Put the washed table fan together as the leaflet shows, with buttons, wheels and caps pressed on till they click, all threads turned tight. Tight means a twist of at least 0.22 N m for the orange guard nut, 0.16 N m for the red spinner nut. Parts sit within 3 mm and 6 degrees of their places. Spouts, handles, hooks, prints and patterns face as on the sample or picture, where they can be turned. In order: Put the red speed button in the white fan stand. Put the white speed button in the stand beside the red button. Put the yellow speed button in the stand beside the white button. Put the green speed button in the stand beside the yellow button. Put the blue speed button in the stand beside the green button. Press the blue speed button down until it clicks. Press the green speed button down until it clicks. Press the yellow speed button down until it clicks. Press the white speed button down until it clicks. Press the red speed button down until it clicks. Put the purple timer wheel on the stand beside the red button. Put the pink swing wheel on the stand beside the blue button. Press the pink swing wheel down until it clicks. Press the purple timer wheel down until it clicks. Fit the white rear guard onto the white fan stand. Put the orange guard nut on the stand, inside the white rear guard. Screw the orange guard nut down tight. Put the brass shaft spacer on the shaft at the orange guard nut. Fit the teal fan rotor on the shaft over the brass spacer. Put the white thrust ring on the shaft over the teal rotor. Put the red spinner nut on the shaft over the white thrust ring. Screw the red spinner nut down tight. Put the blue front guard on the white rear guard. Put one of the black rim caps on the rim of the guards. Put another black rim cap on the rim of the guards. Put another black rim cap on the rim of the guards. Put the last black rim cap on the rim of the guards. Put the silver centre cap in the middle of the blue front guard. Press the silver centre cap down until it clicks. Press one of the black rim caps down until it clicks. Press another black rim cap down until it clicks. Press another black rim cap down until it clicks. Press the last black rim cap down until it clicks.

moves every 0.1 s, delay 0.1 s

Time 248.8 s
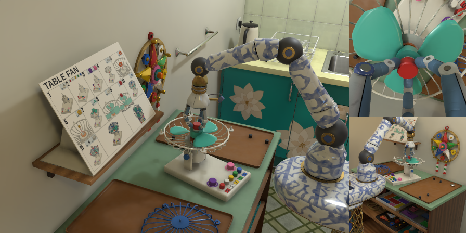C528 R533690593500600500445500416029t500478646i520510646m481512646e609604575

R500498500500553500500
R500497501500553500500
R500497501500553500500
R500497501500553501500
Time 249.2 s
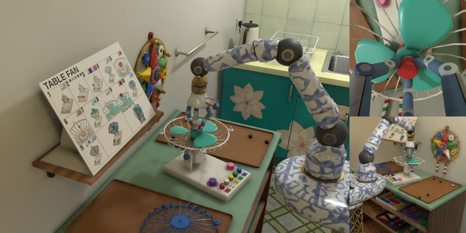C528 R533690593500600500402500480029t500478646i519511646m481512646e607603571

R500497501500553501500
R500497501500553500500
R500497501500553500500
R501497501501553500500
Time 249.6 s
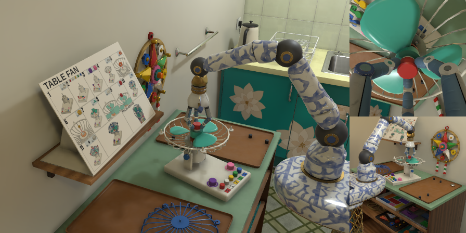C528 R532690592500600500416501555029t500478646i519510646m481512646e606603567

R501497501501553501500i480493490m518486489
R501497501501552501500
R501497501500543500500
R501497501500534500500
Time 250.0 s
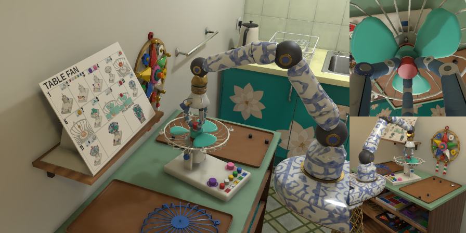C528 R532690593500600500479500598029t500477646i519511646m480511646e604603563

R501497501500529500500
R501497500501528500500
R501497500501528500500
R501497500501528501500
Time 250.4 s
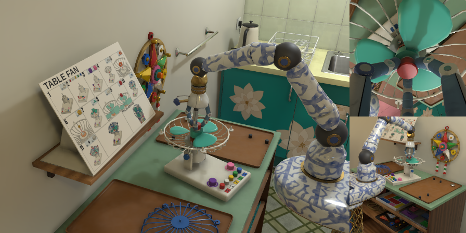C528 R532690593501600500526500597029t500477646i519511646m480512646e603604561

R501497500500528501500
R501496501500528500500i479494490m517484489
R501497501500528500500
R500497500500527500500i477496489m515482489
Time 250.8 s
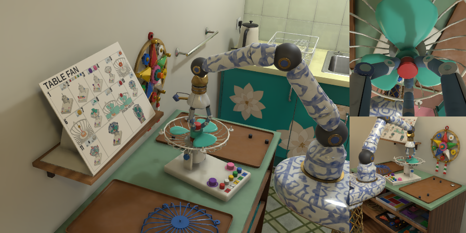C528 R533690593500600500562500578029t500477646i521509646m482513646e603604559

R501496500500517500500
R501496500500507500500i476501490m514478489
hold
Ri476503490m513477488
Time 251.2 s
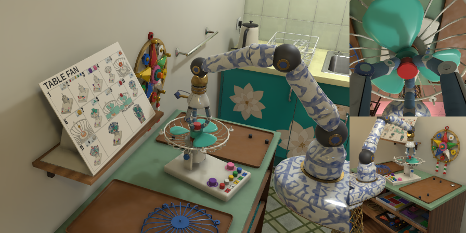C528 R532690593500600500580500561029t500477646i521506645m483515646e602604558

Rt500512495i482499493m513484491
Rt500504499i494500499m504494498
Rt500499500i501500500m499500500
Ri501501500m499500500
Rt500499499i501501499m498500499
Rt500499499i501502499m498500499
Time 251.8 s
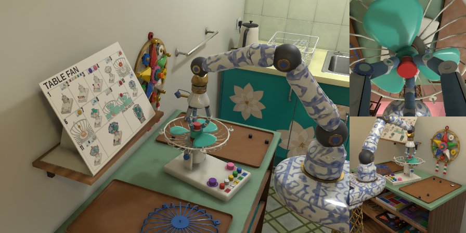C528 R533689593500600500580500560034t500475647i523506646m481516647e602604558

Rt500495500i504504500m494502500
Rt500488500i508509501m489504500
Rt500485500i512512501m485505500
Rt500483500i514512501m484506500
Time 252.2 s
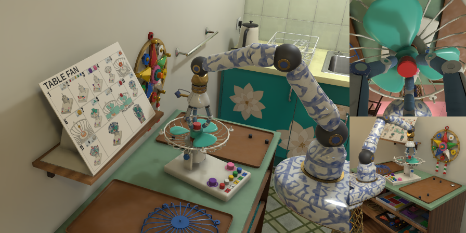C528 R533689593500600500580500560045t500469647i527511646m475518647e602604558

Rt500483500i516512500m483507500
Rt500483500i516511500m484508500
Rt500482500i516510500m484509500
Rt500482500i516510500m484509500
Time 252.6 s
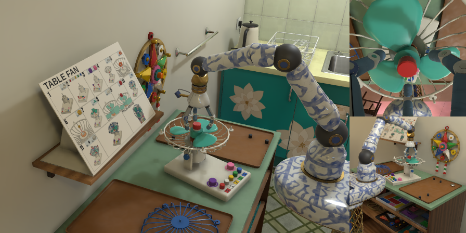C528 R533689593500600500580500560088t500447647i545525647m456526647e602604558

Rt500482500i516509500m484509500
Rt500484500i516509499m484509499
Rt500491500i511507499m488507499
Rt500494500
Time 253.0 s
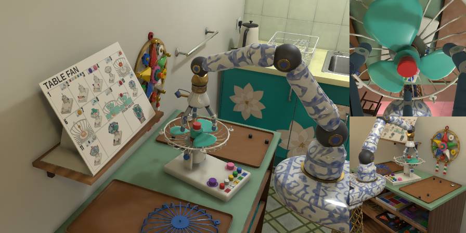C528 R533689593500600500580500560135t500424647i565537647m436537647e602604558

hold
hold
hold
hold
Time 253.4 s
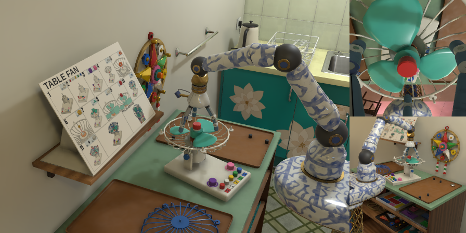C528 R533689593500600500580500560142t500418647i571541646m429541646e602604558

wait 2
R500498500
R500490500
R500480499
R500474497500499500500
R499473494
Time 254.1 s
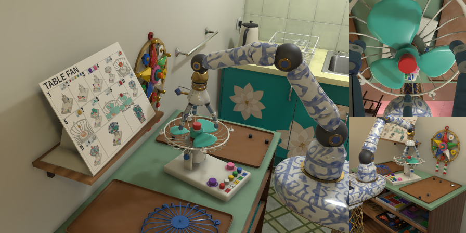C528 R533685593500600500580500560142t500418647i571541646m429541646e603603558

R497478484500498500500
R495484474500497500500
R494492469500496500500
R494499468500496499500
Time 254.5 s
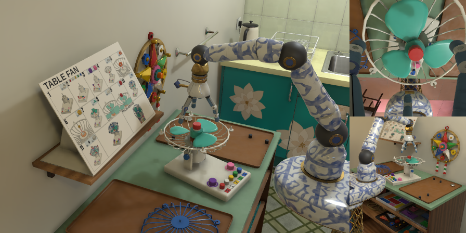C528 R532675586499600500578500562142t500418647i571541646m429541646e606601555

R494503467500496499500
R494505467500496500500
R494507468500496500500
R493508468499496500500
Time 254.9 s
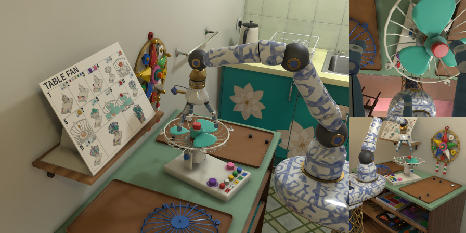C528 R529676572500600500574500567142t500418647i571541646m429541646e607601550

R493509468499495500500
R494510469500495500500
R494512470500495500500
R493513469500495501500
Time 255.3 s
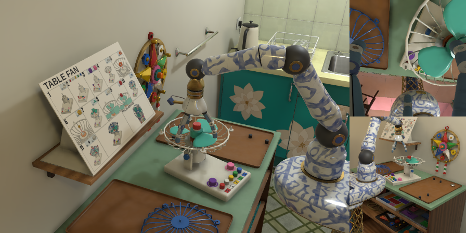C528 R527680558500600500570499572142t500418647i571541646m429541646e606602546

R493513470500495501500
R494513470499495500500
R493514471499495500500
R493514471500495500500
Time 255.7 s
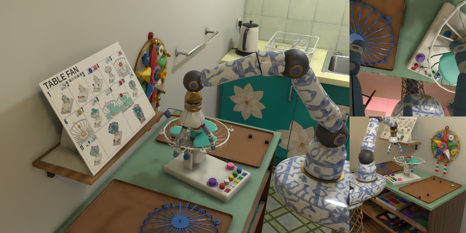C528 R525686545500600500564500577142t500418647i571541646m429541646e603604541

R494515471500495500500
R493516471500495500500
R493517472500495501500
R493517472500495501500
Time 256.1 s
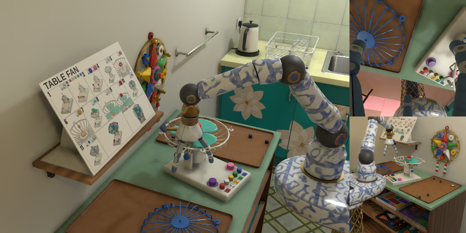C528 R522692533501600500558499581142t500418647i571541646m429541646e600608537

R494517472499495500500
R494518473499495500500
R493519473500495500500
R493519473500495501500
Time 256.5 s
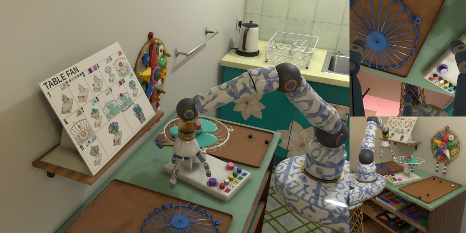C528 R519700521500600500552500585142t500418647i571541646m429541646e596612532

R493520474500496501500
R494521476499496500500
R494522476499496500500
R494523477500496500500
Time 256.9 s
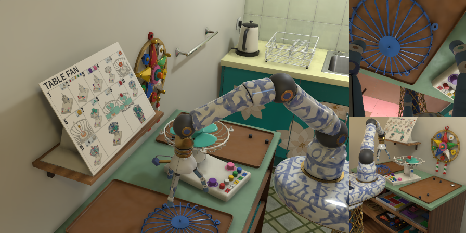C528 R517709509500600500546500589142t500418647i571541646m429541646e591619526

R495524479500497501500
R495525481500497501500
R497524488
R499522493500498500500
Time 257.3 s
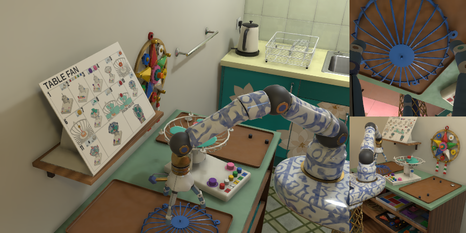C528 R515719500500600500542500591142t500418647i571541646m429541646e587627521

R500513497
hold
hold
hold
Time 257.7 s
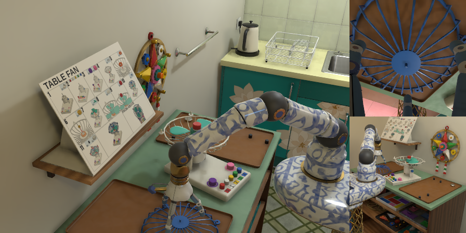C528 R514725498500600501540499592142t500418647i571541646m429541646e586631520

R503506499
R506513498499499500500
R506516498
R503516500
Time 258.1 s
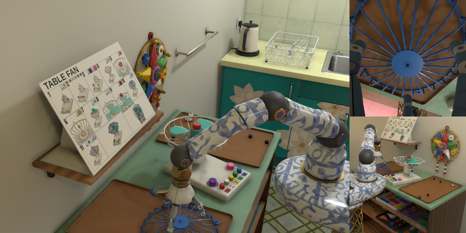C528 R516729497500600500539500592142t500418647i571541646m429541646e586631520

R501516500
R500513500
R500507501
hold
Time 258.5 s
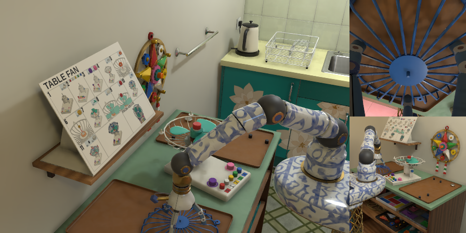C528 R516735497500600500539500592142t500418647i571541646m429541646e584633519

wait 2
Rt500506500i495496501m506497501
Rt500512500i490494501m511494501
Rt500511500i490494500m511494500
Rt500509499i491495499m509495499
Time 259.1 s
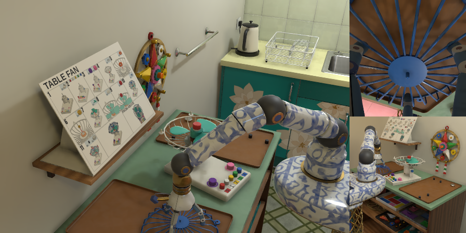C528 R516735497500600500539500592136t500424647i566538647m434538647e584634519

Rt500507499i492496499m503498499
Rt500506500i496498500m504497500
Rt500500501i497498501m504498501
Rt500502501i490494501m511493501
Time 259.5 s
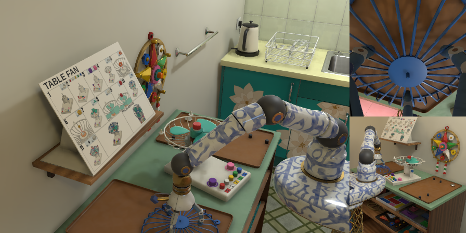C528 R516735497500600500539500592118t500433646i557533646m441534646e584634519

Rt500508502i483490501m517490501
Rt500512501i482489500m519489500
Rt500512501i485492500
Rt500510500i490495500m510495500
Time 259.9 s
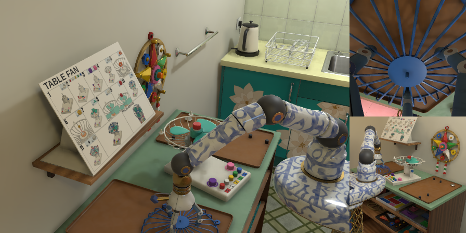C528 R516735498500600500539500592103t500436648i550528647m450528647e584634519

Rt500507500i494498501m506498501
Rt500505499i497499500m503499500
R500494500t500503499i499500500m501500500
R500484500t500502500i499500500m501500500
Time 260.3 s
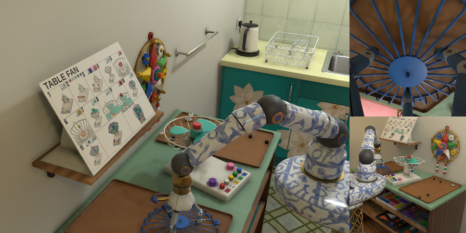C528 R516735497500600500539500592102t500439647i550529647m450529647e584634519

R501473500t500501500i501500500m499500500
R501465501500501500500i501500500m499500500
R504455502t500501500i501500500
R508445505500502500500i501500500m499500500e517471510
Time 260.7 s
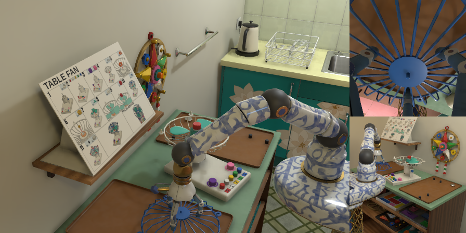C528 R517723498500600500540500592104t500439647i551530647m449530647e587629520

R514439510500503500500t500500501e522465513
R520439515500503500500i502500500m498501500
R526444521501503499500
R531449528501504499500
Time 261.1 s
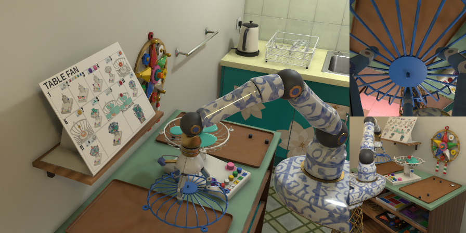C528 R523698503499600499543501590105t500438647i551530647m449530647e596614525

R533455535500504499500
R533461542500504499500t500500499
R531467548500504499500
R529473553501504499500
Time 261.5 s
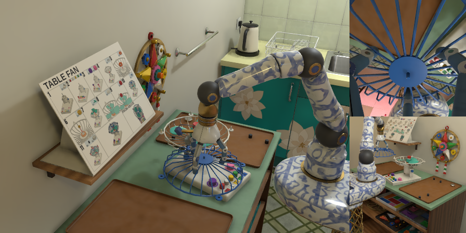C528 R536680519499600499548501588105t500438647i552530647m448530647e612599534

R524478558501504499500
R518483561500504499500i502501500
R511487564500504499500
R505490566501504499500
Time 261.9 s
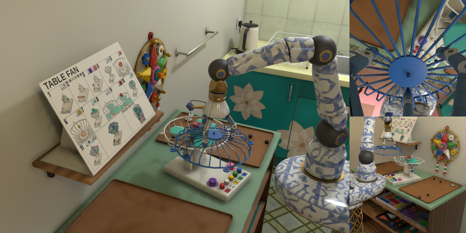C528 R545672544499600499554501584105t500438647i552530647m449530647e624592544

R498493565501504499500
R491496565501504499500
R485500564501503500500
R480504562501503500500
